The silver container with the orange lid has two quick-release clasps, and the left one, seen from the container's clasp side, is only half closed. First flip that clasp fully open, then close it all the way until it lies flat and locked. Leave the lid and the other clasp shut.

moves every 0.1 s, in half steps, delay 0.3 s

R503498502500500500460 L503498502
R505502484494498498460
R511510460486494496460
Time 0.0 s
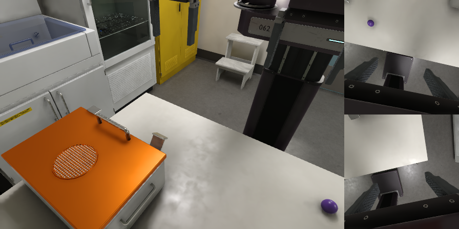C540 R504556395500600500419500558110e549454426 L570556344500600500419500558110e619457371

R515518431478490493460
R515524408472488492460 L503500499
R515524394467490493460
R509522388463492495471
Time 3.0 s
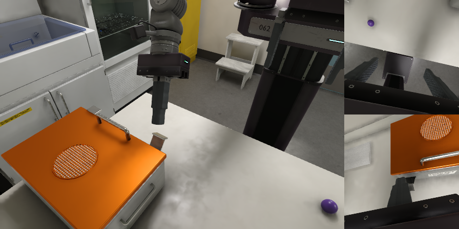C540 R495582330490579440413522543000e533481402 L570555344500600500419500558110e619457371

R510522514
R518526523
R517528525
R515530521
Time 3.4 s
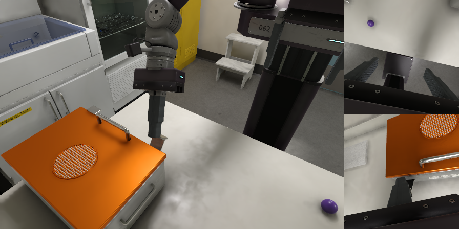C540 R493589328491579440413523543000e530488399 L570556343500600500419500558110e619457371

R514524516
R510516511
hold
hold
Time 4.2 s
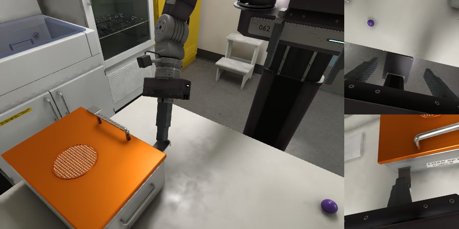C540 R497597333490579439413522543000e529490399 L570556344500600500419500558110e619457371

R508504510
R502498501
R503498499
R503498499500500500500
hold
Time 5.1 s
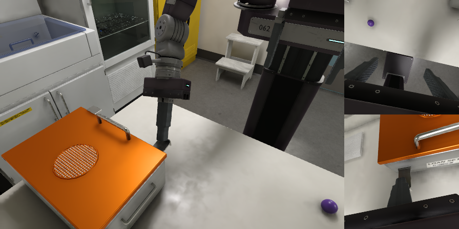C540 R497597334490579439413522543000e529490399 L570555344500600500419500558110e619457371

R520492529
R528516539
R525538535
R517550522
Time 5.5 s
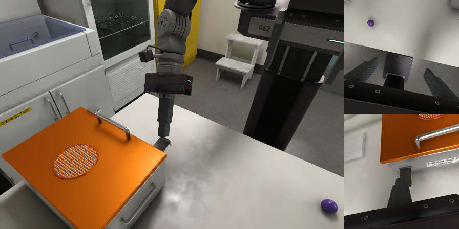C540 R499595337490579439413522543000e530487401 L570556344500600500419500558110e619457371

R505554503500500500500
R493546489
R491516485
R492482486
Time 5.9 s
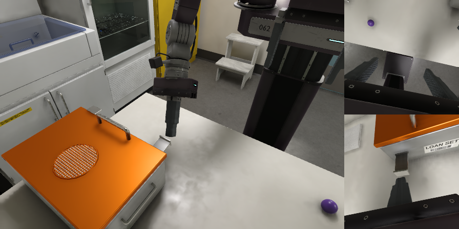C540 R502605341490579439413523543000e527493400 L570555344500600500419500558110e619457371

R495456490
R492442486
R486446477
R480456468
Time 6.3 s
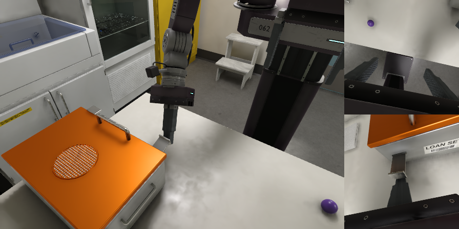C540 R500604338491579439413523543000e528493399 L570555344500600500419500558110e619457371

R478466467
R480474471
R487484480
R492490486
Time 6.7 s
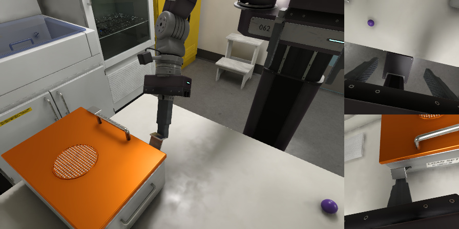C540 R496595333490579439413523543000e529489400 L570555344500600500419500558110e619457371

hold
R501496498
hold
hold
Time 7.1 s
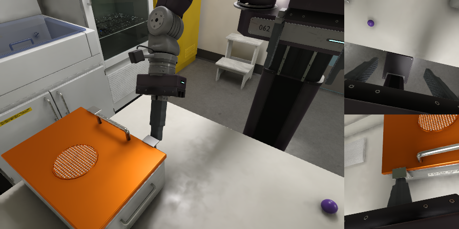C540 R493592329491579439413523543000e530490399 L570556344500600500419500558110e619457371

R510492511
R517486525499500502540
R529472540500500500540
R536456548500500500540
R538440552500500500540
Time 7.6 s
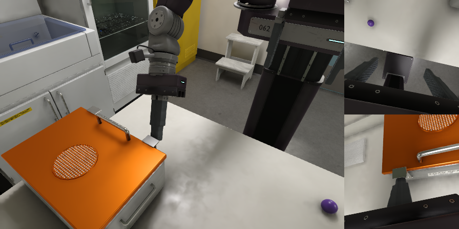C540 R494592330490579439413522543000e530487400 L570556343500600500419500558110e619457371

R539432551500500500540
R533436542501500498540
R526448533501498498530
R517470518
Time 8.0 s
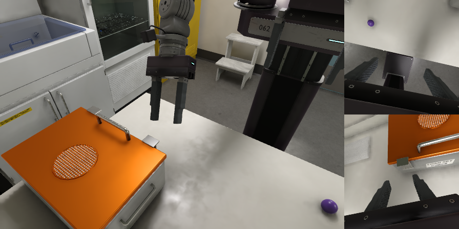C540 R501581340489578439413522543080e536473407 L570556344500600500419500558110e619457371

hold
hold
hold
hold
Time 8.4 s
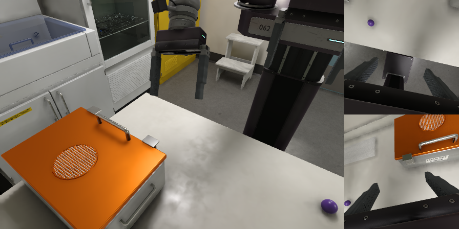C540 R505572346490579439412522543110e540466412 L570555344500600500419500558110e619458371

hold
hold
hold
R502498501
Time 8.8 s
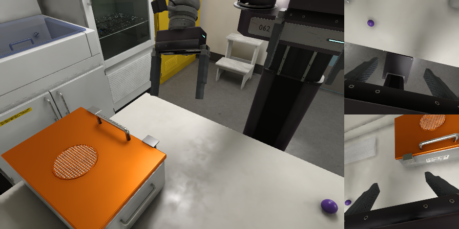C540 R505572345490579439412522543110e540466412 L570556344500600500419500558110e619457371

hold
hold
hold
hold
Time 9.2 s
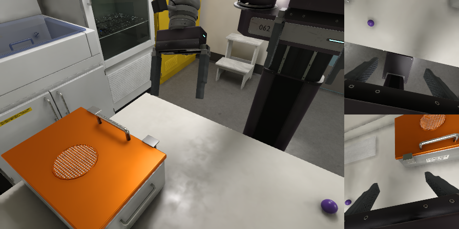C540 R505572346490579439412522543110e540466412 L570556344500600500419500558110e619457371

hold
hold
hold
hold
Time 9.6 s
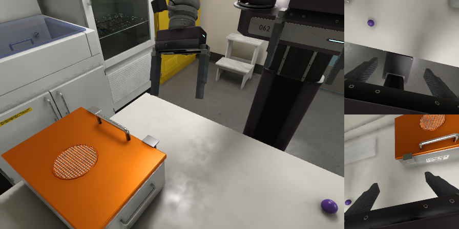C540 R505572346490579439412522543110e540466412 L570556344500600500419500558110e619457371

done
